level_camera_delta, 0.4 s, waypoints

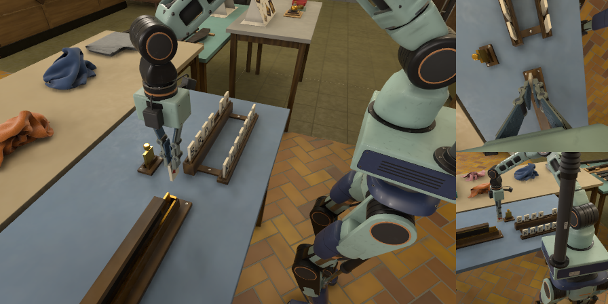R -124 444 471, 0 100 0, 95 0 -32, 7. Base. Camera 612, 2 66 75, 100 -2 0

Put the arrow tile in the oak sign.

R491503465500500501493 B500500500
